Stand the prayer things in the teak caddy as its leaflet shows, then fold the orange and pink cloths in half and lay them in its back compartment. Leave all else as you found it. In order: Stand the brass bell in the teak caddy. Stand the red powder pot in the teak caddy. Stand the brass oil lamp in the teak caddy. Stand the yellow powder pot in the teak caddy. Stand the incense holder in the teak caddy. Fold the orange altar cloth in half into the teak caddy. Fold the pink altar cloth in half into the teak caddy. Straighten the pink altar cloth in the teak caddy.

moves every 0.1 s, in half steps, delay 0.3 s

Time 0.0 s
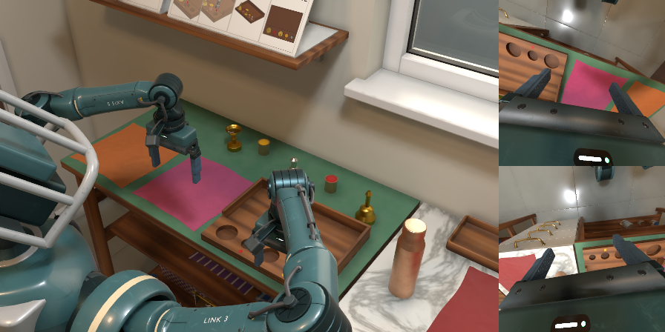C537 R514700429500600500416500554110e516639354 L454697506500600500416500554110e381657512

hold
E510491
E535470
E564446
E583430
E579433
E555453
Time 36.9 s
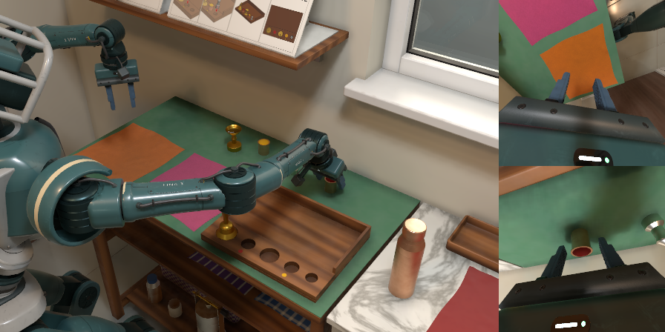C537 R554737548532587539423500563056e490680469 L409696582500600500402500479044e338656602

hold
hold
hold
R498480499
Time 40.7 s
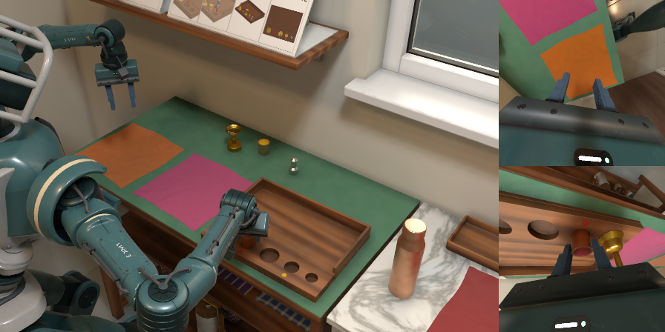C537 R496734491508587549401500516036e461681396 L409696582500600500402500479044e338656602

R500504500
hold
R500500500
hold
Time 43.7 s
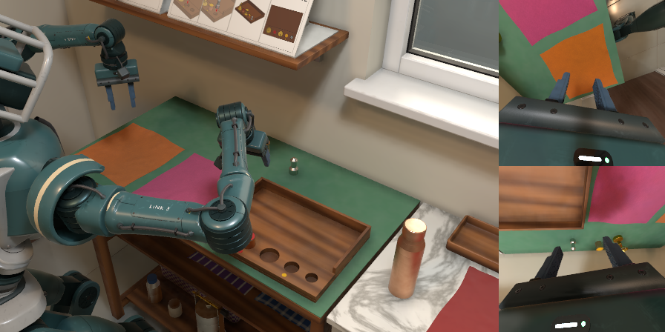C537 R498706535519587546407500538076e487670433 L409696582500600500402500479044e338656602

R467508603501514498500
R462514600503514499500
R457518600502514501500
R455522596500514500500
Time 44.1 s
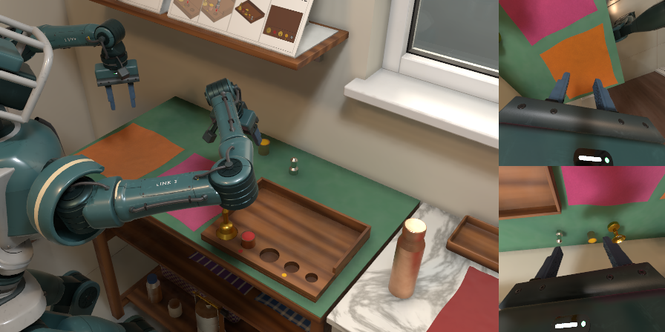C537 R493705557524587543413500549076e490665457 L409696582500600500402500479044e338656602

R454524598500514500500e464498609
R461528593501514498500e459504601
R471532585503512499500e458508587
R485538561503508499500e469516561
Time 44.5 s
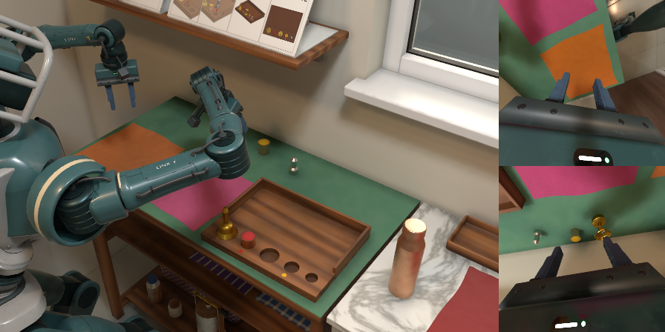C537 R484709578528587540418500557076e486664480 L409696582500600500402500479044e338656602

R501538538
R507526516500500500500
hold
R502500501
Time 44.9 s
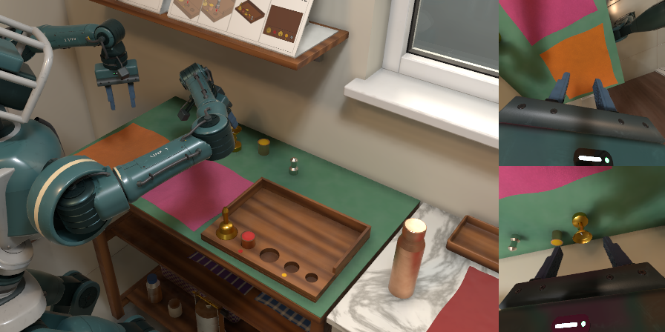C537 R479715594532587539423500564076e478666498 L409696582500600500402500479044e338656602

hold
R502502501
R508512507
R516524516
R522536522
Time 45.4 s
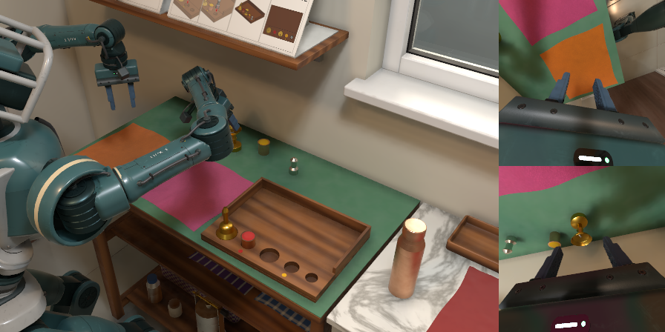C537 R480718595531587539423500563076e477668500 L409696582500600500402500479044e338656602

R522544525
R520544521
R515538518
R508524510
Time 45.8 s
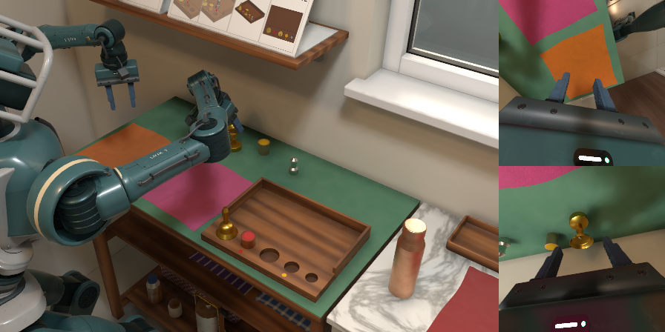C537 R483723598531587539423500564076e475671502 L409696582500600500402500479044e338656602

hold
R502500501
R502498501500500500462
hold
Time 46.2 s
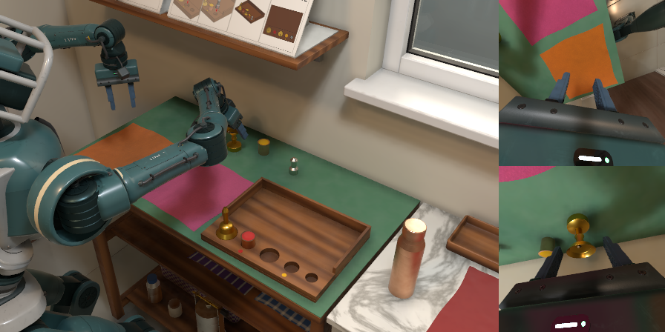C537 R486730601531587539423500563076e473676506 L409696582500600500402500479044e338656602

hold
hold
hold
hold
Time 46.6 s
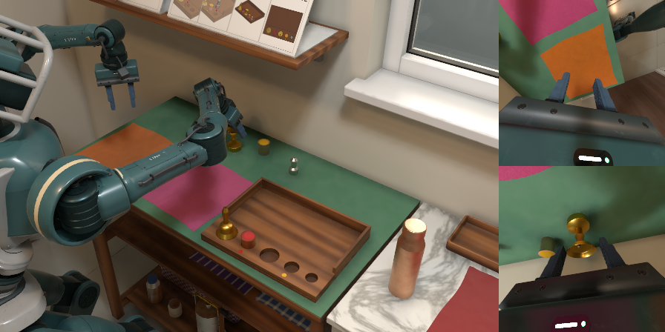C537 R486730602531587539423500563058e473676506 L409696582500600500402500479044e338656602

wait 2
R500482500
R501460494
R510444478
R520444458e528466456
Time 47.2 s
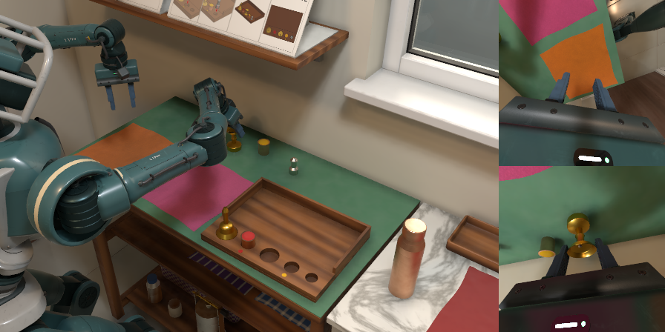C537 R486730602531587539423500563049e473676506 L409696582500600500402500479044e338656602

R532458433e540466436
R540474412
R545484401
R545486401
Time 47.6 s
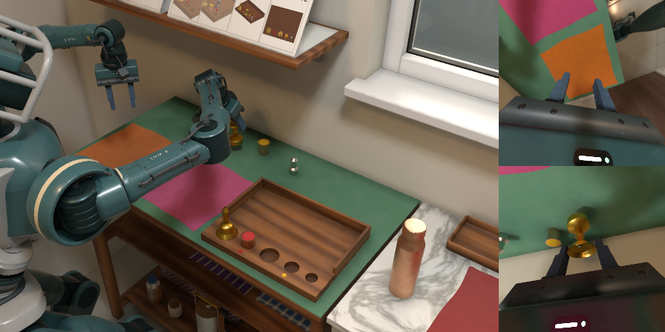C537 R488720597531587539423500563049e476671501 L409696582500600500402500479044e338656602

R545486401
R545486401
R541486399e518496399
R537488399e511496399
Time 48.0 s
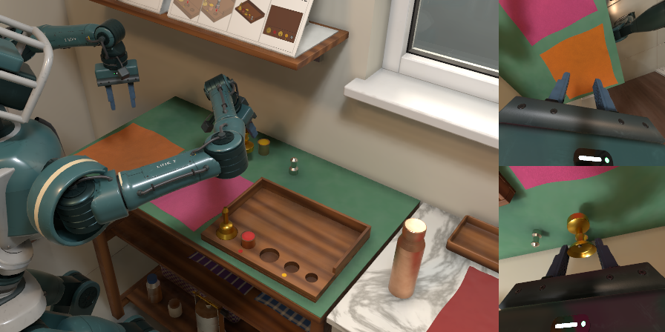C537 R497716578532587539423500563049e486668482 L409696582500600500402500479044e338656602

R531490397
R527494395
R522494392
R517494392
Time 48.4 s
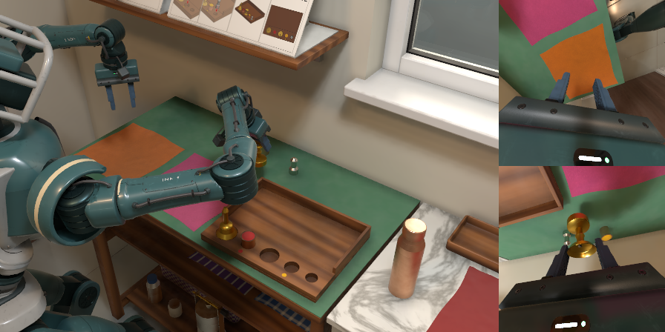C537 R505713557531586539423500563049e490667461 L409696582500600500402500479044e338656602

R512496393
R507500393
R503502393
R499502392
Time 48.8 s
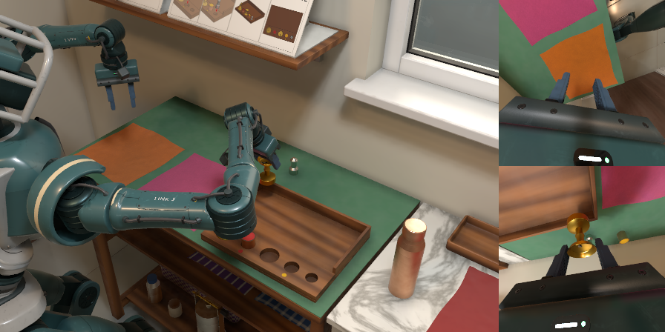C537 R510712535531587539423500563049e488670439 L409696582500600500402500479044e338656602

R494502392
R494504392
R494504392
R495508395500502500500e425534426
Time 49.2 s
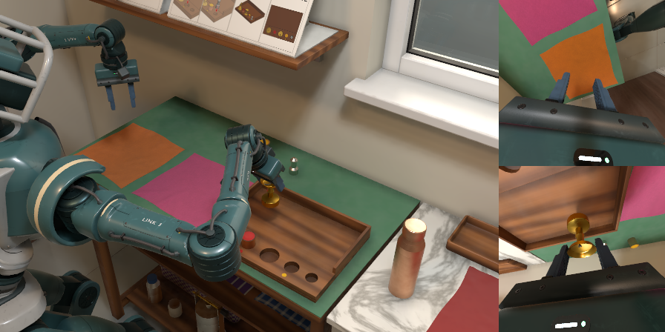C537 R511712512532586539423500563049e480675418 L409696582500600500402500479044e338656602

R496522416
R497536438
R498544464
R499540486
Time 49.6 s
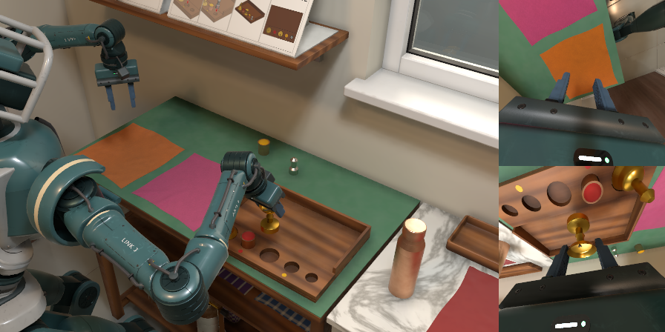C537 R510713490532586539423500564049e466680400 L409696582500600500402500479044e338656602

R499524497
hold
hold
hold
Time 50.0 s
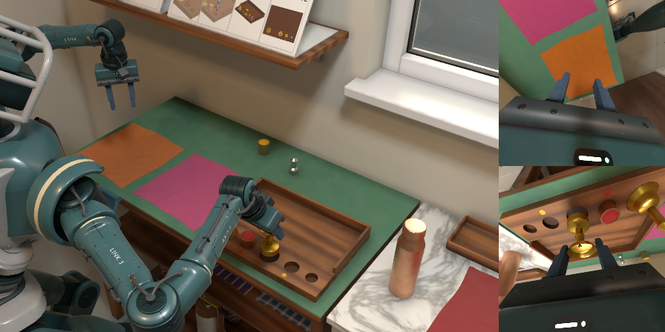C537 R509721481532586539423500564049e458683393 L409696582500600500402500479044e338656602

R500500500
R502504501
R501508503
R501512503
R499512502
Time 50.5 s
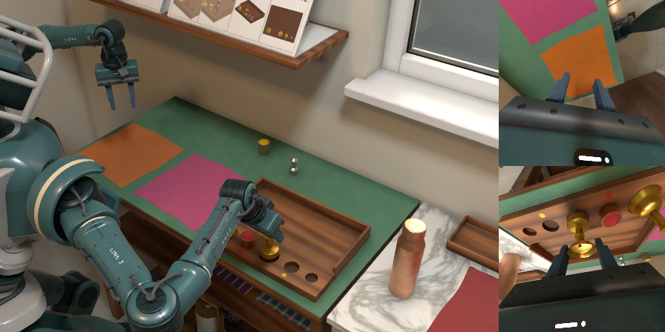C537 R509723481532586539423500564049e458683393 L409696582500600500402500479044e338656602

R498512499
R498510499
R500510500
R500512500
